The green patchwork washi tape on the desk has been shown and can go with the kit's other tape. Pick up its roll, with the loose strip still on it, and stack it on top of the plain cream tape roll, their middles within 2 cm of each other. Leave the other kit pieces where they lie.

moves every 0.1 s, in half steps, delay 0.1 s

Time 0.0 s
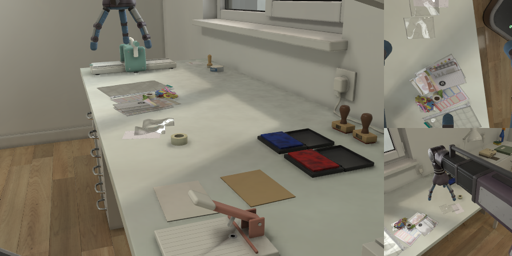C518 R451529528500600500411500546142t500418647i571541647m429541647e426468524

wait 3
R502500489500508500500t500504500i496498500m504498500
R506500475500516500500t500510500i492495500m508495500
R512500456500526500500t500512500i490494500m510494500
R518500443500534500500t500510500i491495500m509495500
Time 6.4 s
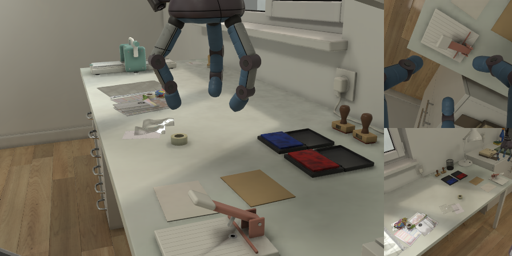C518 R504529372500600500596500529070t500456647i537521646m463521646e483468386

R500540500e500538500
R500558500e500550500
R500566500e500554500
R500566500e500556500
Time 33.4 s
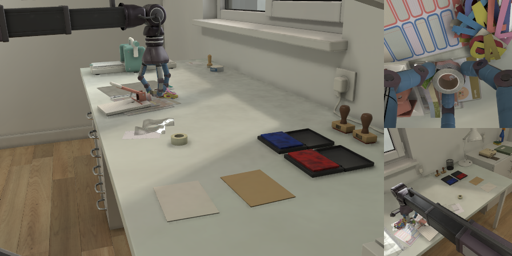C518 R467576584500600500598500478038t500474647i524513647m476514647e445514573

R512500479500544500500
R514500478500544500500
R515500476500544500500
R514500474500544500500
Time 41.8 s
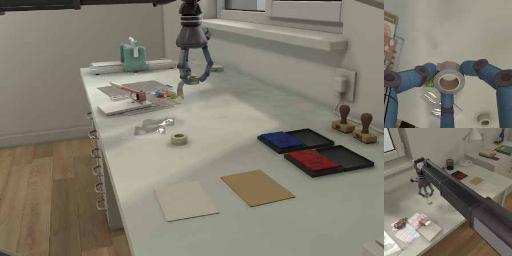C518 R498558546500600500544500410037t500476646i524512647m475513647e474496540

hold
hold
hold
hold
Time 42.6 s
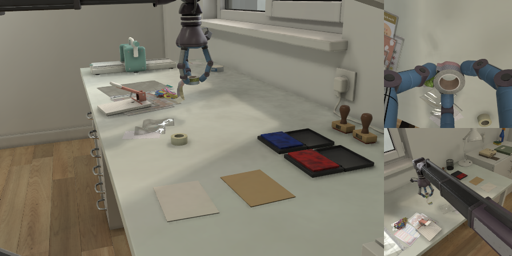C518 R498558546500600500544500410037t500476646i524512647m475513647e474496540

hold
R500500500
R500492500e500492500
R500478500e500478500
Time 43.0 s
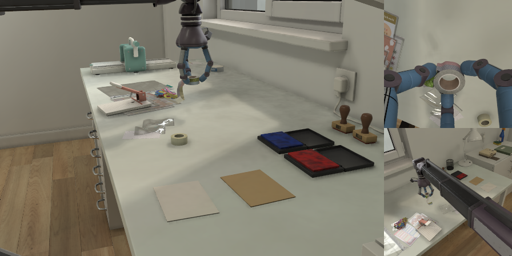C518 R498558546500600500544500410037t500476646i524512647m475513647e474496540

R500468500e500468500
R500470500e500470500
hold
hold
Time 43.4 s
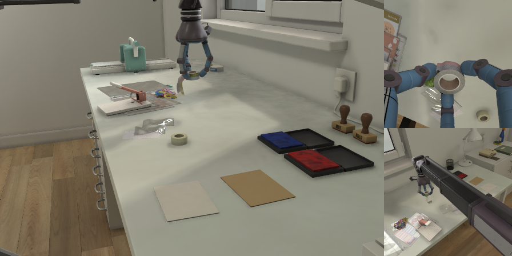C518 R498554546500600500544500410037t500476646i524512647m475513647e474492540

hold
hold
hold
hold
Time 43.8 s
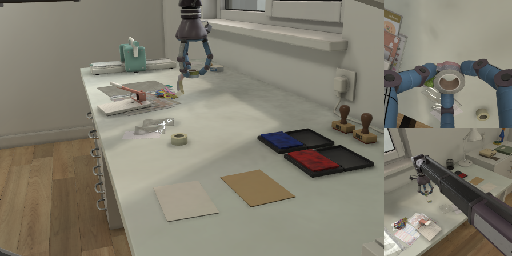C518 R498553546500600500544500410037t500476646i524512647m475513647e474492540

hold
R497498486500496500500
R496498470500490500500
R492500446500482500500
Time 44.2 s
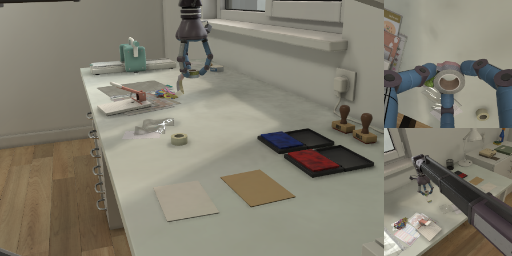C518 R498553545500600500544500410037t500476646i524512647m475513647e474492540

R491500429500476500500
R488500409500468500500
R485500393500462500500
R483500383500458500500
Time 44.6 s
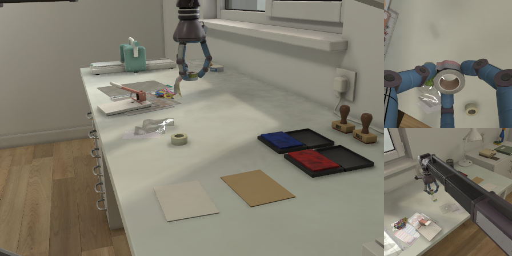C518 R496553534500600500556500417037t500476646i525512647m475513647e472491530

R483500381500458500500
R484500381498458501500
R484500381498458501500
R484500381498458501500t500511495i483492493m517491492
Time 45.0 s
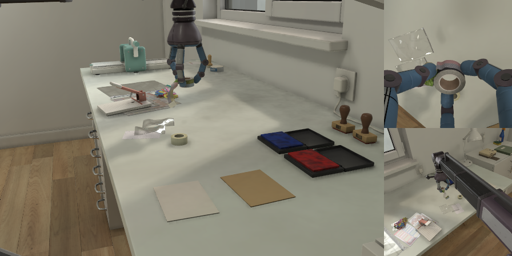C518 R493553513500600500575500434037t500476646i525512647m475513647e468492512

R485500382500460500500t500509497i486494495m515493494
R485500393500464500500
R488500409500468500500
R491500429500474500500
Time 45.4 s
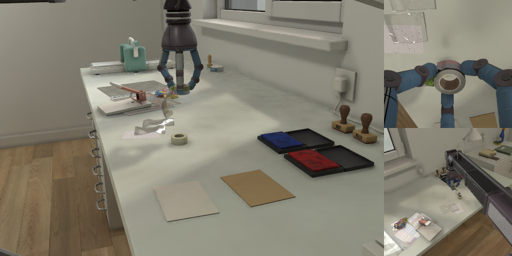C518 R490553492500600500589500454037t500476647i525512647m475513647e466492494

R493500448500480500500
R496500470
hold
hold
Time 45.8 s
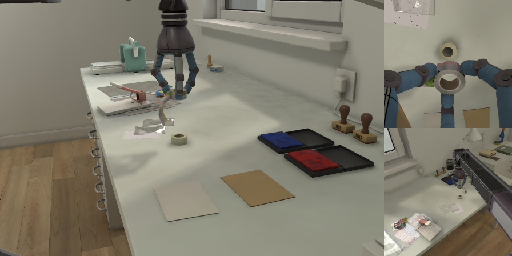C518 R489553482500600500594500466037t500476647i525512647m475513647e464492484

R500500500498500501500
hold
hold
hold
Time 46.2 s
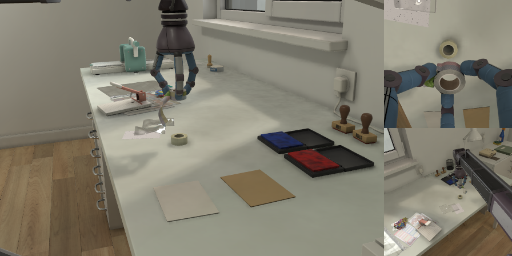C518 R489553481500600500594500467037t500476647i525512647m475513647e464492484

hold
hold
hold
hold
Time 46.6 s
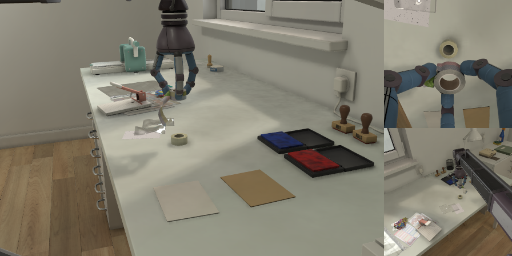C518 R489553481500600500594500467037t500476647i525512647m475513647e464492484

hold
hold
hold
hold
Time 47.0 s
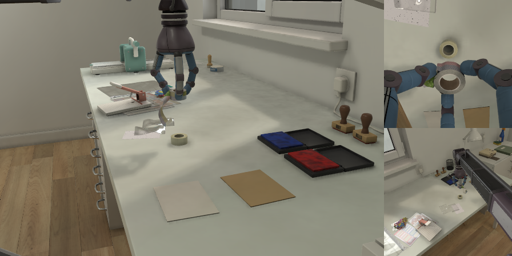C518 R489553481500600500594500467037t500476647i525512647m475514647e464492484

R500506500e498508501
R500522500e498522501
R500540500e498538501
R500558500e498550501
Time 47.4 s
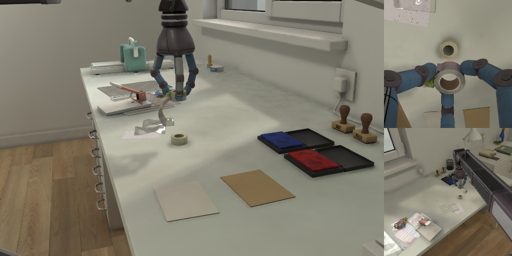C518 R489554481500600500594500467037t500476647i525512647m475514647e464493484

R500568500e498554501
R500568500e498554501
R500568500e498554501
R500566500e498554501
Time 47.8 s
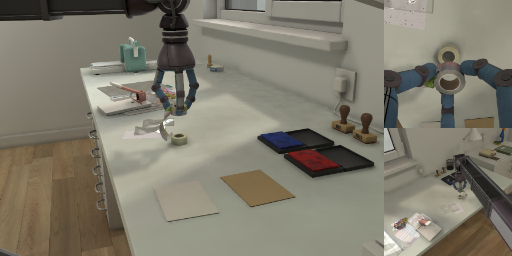C518 R489564481500600500594500467037t500476647i525512647m475514647e464502484

R501566502e498554501
R501558502e498554501
R500542500e498542501
hold
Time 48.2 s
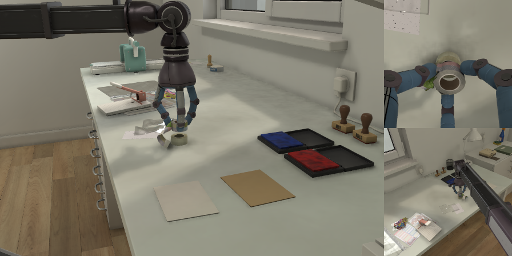C518 R489574482500600500594500467037t500476647i525512647m475514647e464512485

hold
hold
hold
hold
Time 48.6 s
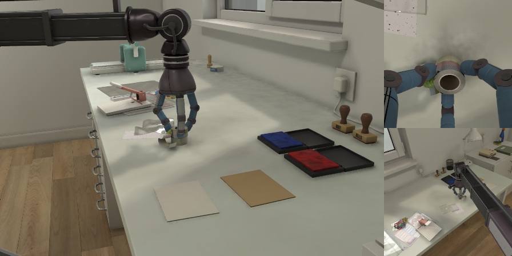C518 R489576481500600500594500467037t500476647i525512647m475514647e464515484

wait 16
Rt500507497i487495496m513493495
Rt500501499i494499498m506497498
Rt500494500i501503500m499501499
Rt500493500i503504500m497502499
Rt500493500i503505500m497503499
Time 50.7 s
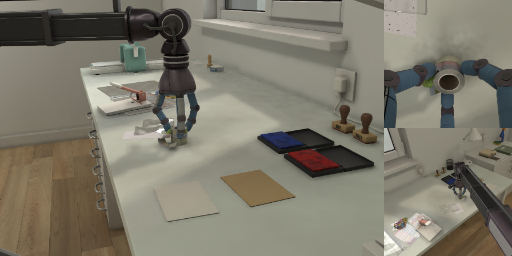C518 R489576481500600500594500467040t500473646i525513647m475514647e464515484

Ri503503500
Rt500499500i501501500m499501500
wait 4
R500492500e498492501
R500482500e498482501
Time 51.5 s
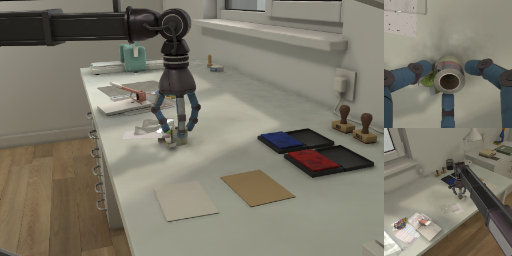C518 R489576481500600500594500467048t500468646i528517647m472516646e464515484

R501476502e498476501
hold
hold
hold
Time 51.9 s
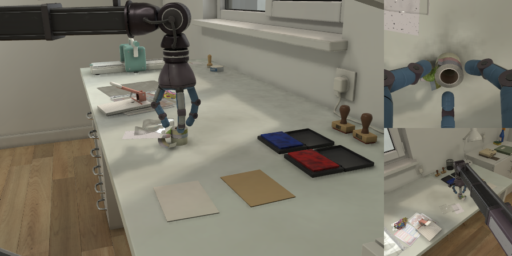C518 R489573482500600500594500467048t500468646i528517647m472516646e464512485

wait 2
R500494500
R500482500e497482499
R500464500e497466499
R500446500e497452499
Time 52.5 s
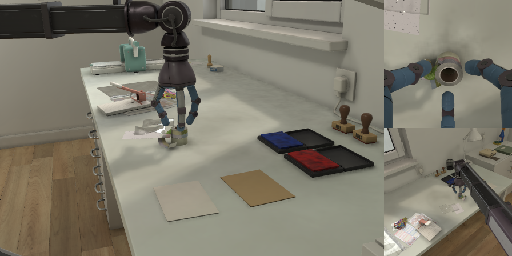C518 R489572482500600500594500467048t500468646i528517647m472516646e464511485

R500436500e497446499
R500432500e497444499
R500436500e497446499
R500448500e497448499
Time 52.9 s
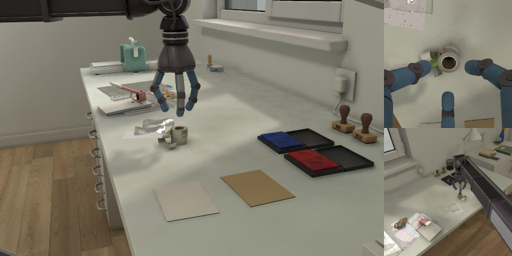C518 R489562482500600500594500467048t500468646i528517647m472516646e464502485

hold
R500486500
hold
hold
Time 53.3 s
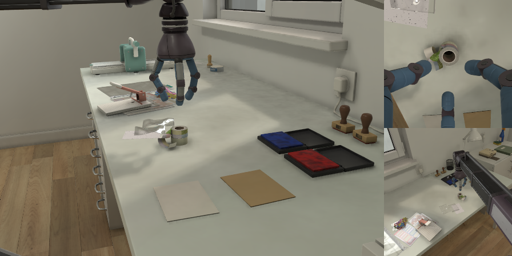C518 R489557482500600500594500467048t500468646i528517647m472516646e464495485

R487500517500494500500t500494500i505502500m495503500
R475500538500488500500t500489500i509505500m491505500
R456500568500480500500i509505500
R444500589500476500500
R434500605500472500500
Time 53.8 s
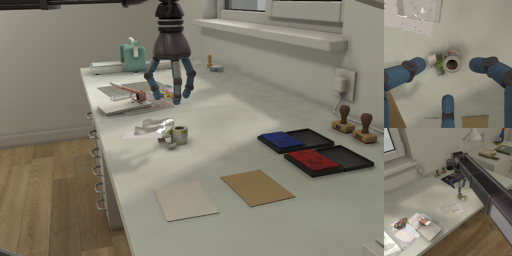C518 R485557487500600499596500472065t500459647i535520647m465520646e461495489

R431500613500468500500
R430500615502468499500
R428500616502468499500
R428500616502468499500
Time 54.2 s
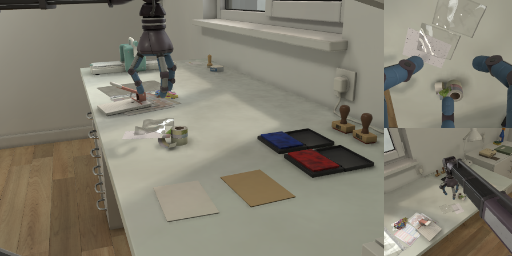C518 R474557506500600499600500490069t500457646i537522647m463521646e449495506

R426500616500466500500
R428500616501466502500
R428500616501468502500
R428500616501468502500
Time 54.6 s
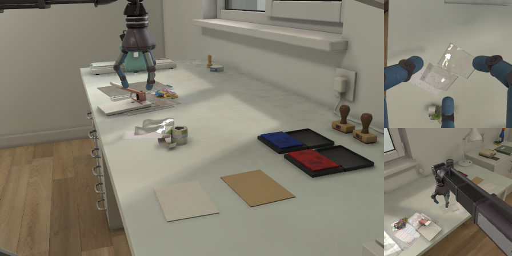C518 R461557527500600499599500511069t500457646i537522647m463521646e436495524

R428500616500468500500
R430500611500468500500
R434500605502470499500
R445500586503474501500
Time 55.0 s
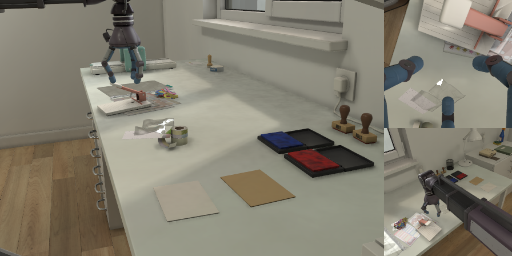C518 R448557548500600499595500530070t500457646i537522647m463521646e424495541

R459500567503482501500
R477500538501490502500
hold
R497500503500498500500
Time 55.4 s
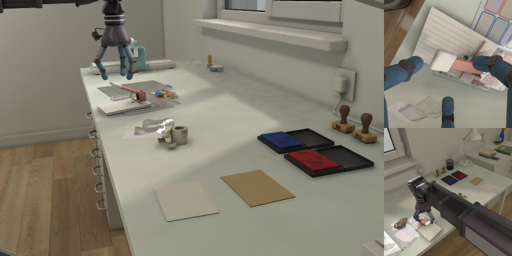C518 R440557560500600500591500542070t500457646i537522647m463521646e417495551

R500500500
hold
hold
R500510500e500510500
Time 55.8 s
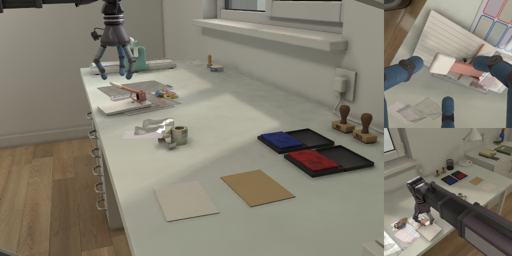C518 R440557561500600500590500543070t500457646i537522647m463521646e417495551

R500526500e500526500
R500546500e500542500
R500560500e500552500
R500566500e500556500
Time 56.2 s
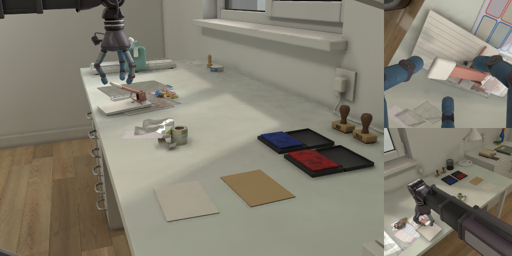C518 R440561561500600500590500543070t500457646i537522647m463521646e417499551

R500564500e500554500
R500554500e500554500
R500536500e500538500
hold
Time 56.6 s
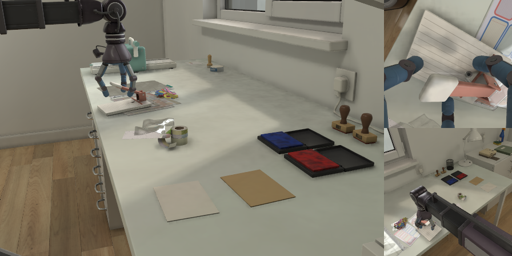C518 R440571561500600500590500543070t500457646i537522647m463521646e417509551

hold
hold
R500500500t500504500i496498500m503498500
Rt500509500i492495500m508496500
Rt500512500i489494500m510494500
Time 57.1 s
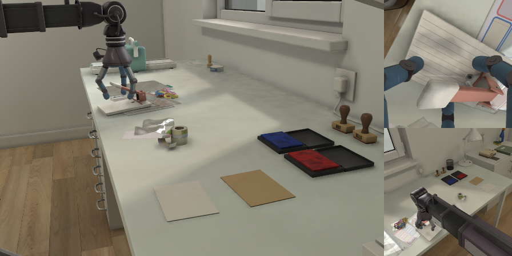C518 R440572561500600500590500543066t500459647i536521647m464520646e417511551

Rt500512500i489494500m510494500
Rt500512500i489494500m510494500
Rt500512500i489493500m510494500
Rt500512500i489493500m510494500
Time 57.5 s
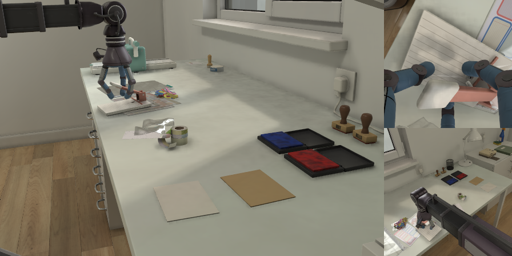C518 R440572561500600500590500543037t500474647i523514647m476514646e417511551

Rt500505500i495497499m510494500
Rt500505500i494497499m504498500
Rt500504500m504498500
Rt500505499i494497498m504498498
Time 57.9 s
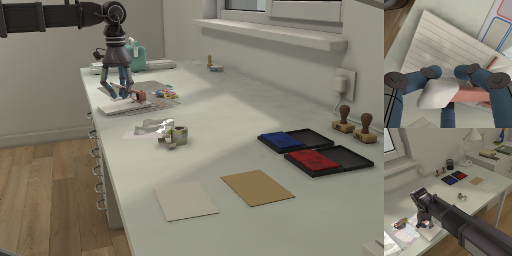C518 R440572561500600500590500543018t500483647i515509646m485508647e417511551

Rt500501500i500500501m501500500
Ri500500501m501500500
Ri501500501m500500501
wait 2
R500498500
R500488500t500501500e500488500
R500472500e500472500
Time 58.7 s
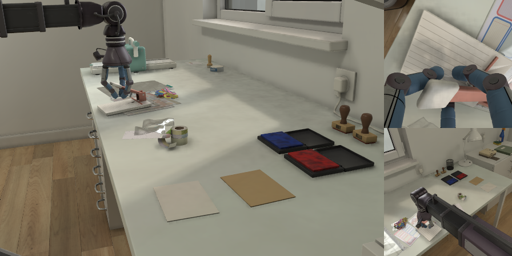C518 R440572561500600500590500543013t500485647i513507647m488507647e417511551

R500452500e500458500
R500438500e500448500
R500430500e500444500
R500430500e500444500
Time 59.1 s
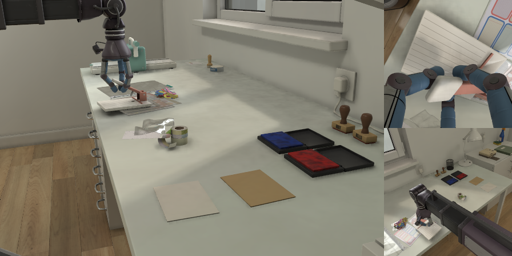C518 R440566561500600500590500543015t500486647i514508647m486508647e417504551

R500434500i497499499e500446500
R500444500m503499499e500446500
R500462500i496499498m503499498e499462498
Rm504499498
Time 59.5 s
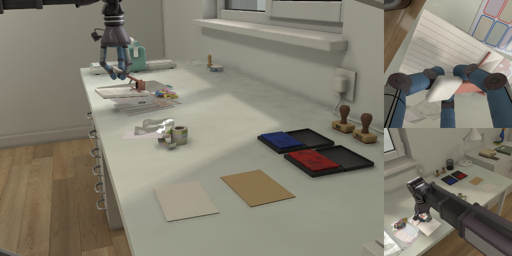C518 R440556561500600500590500543015t500486647i515508648m486508648e417494551

Ri495499498
Ri495499498m505499498
hold
hold
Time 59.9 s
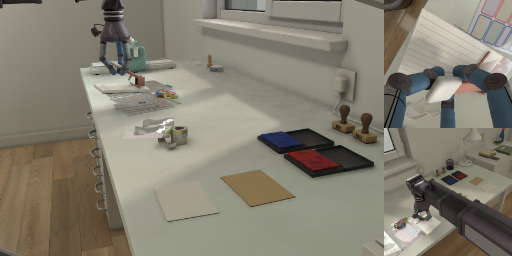C518 R440554561500600500590500543015t500486647i514508647m486508647e417492551

Ri495499497m506498497
Ri494499497
hold
Rm506498497
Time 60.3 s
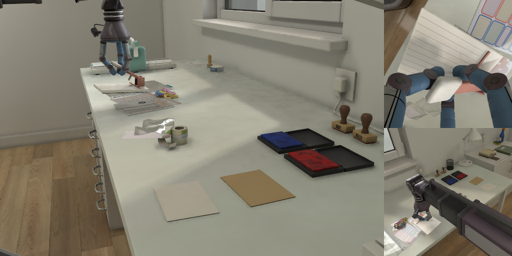C518 R440554561500600500590500543014t500486647i514507647m486507647e417492551

hold
Ri493498497m507498497
hold
R502500493
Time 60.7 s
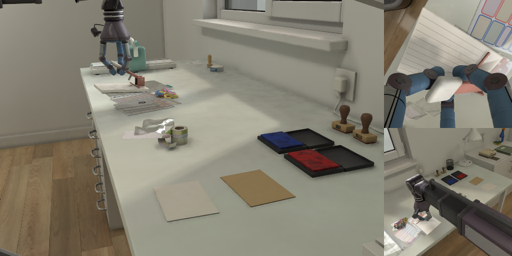C518 R440554561500600500590500543014t500486647i514507647m486507647e417492551

R506500481
R512500462
R520500440500502500500i492498497m507499497
R527500419m508499497
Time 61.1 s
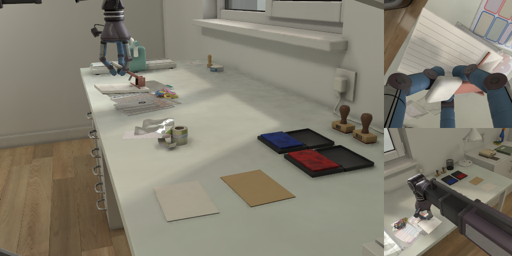C518 R441554558500600500590500543014t500486647i514507647m487507647e418492549

R535500397500502500500
R538500383500502500500
R540500376
R540500376499504498500
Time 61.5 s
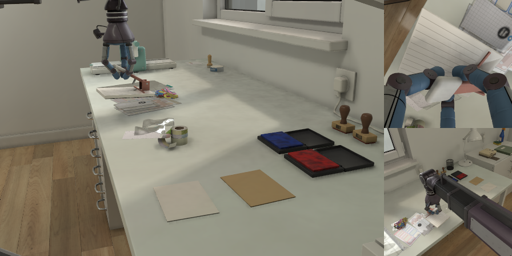C518 R446554542500600500591500542013t500486647i513507647m487507647e422492535

R542500376i492498497m509498497
R542500376
R541500374500502500500i491499497
R542500376
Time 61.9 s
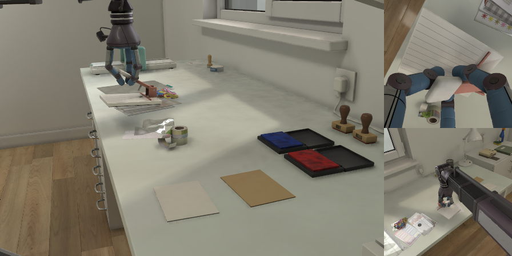C518 R454554519500600500592500540013t500486647i513507647m487507647e429492516

R542500376498504501500
R542500376i491498496
R542500376
R540500376499502498500m509498496
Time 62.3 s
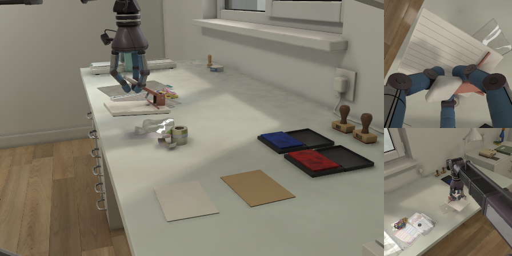C518 R461554497500600500592500538013t500486647i513507647m487507647e436492498

R540500376499504498500i490498496
R542500376
R542500376
R542500376500502500500i490498495m510499495
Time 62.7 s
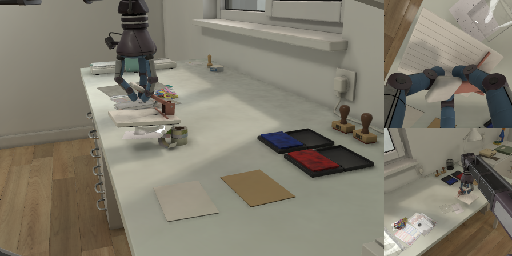C518 R468554475500600500593500537013t500486647i513507647m487507647e443492479

R540500376
R542500376500504500500
R542500376
R542500376
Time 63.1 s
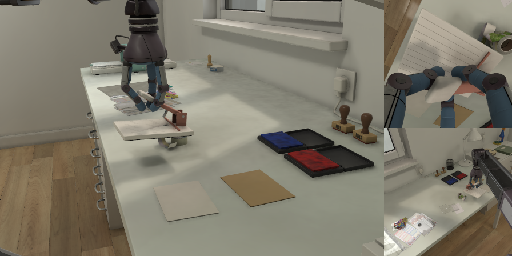C518 R476554453500600500593500536013t500486647i512507647m487507646e452492460

R542500376498502501500
R542500376i491499496m510499496
R542500376497504499500
R540500376
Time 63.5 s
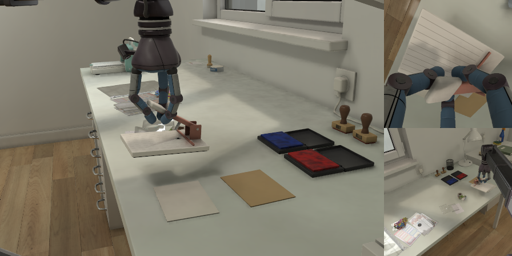C518 R483554431499600500594501534012t500486647i512507646m487507646e460492440

R540498376499504498500
R542498376
R542500376500502500500
R542500376500502500500
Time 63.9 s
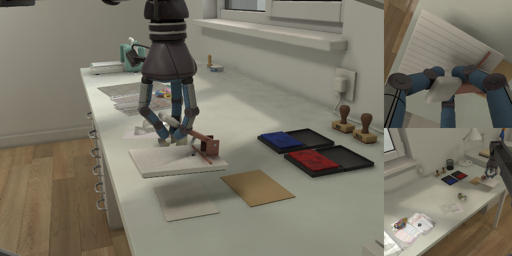C518 R490554408500600500595500532013t500486647i513507646m488507646e468492420

R540500376i490499496m510498496
R539498381500502500500
R535498393
R530498409499502498500
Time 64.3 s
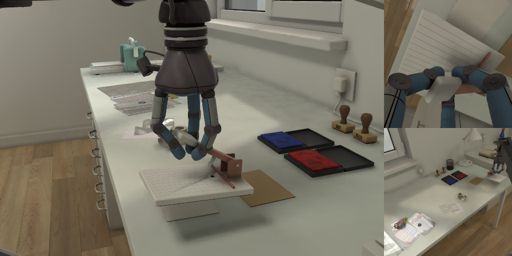C518 R498554386500600500595500531013t500486647i512507647m488507647e476492399

R523498433
R516498454
R507498477
R501500491
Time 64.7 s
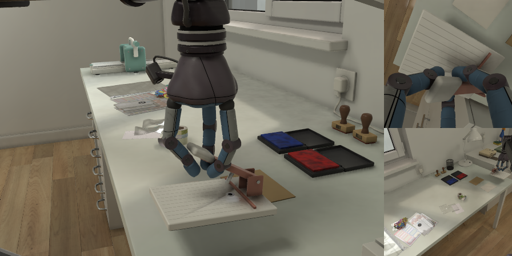C518 R502554373500600500595500530012t500486647i512507647m488507647e481492386

hold
hold
R500498500
hold
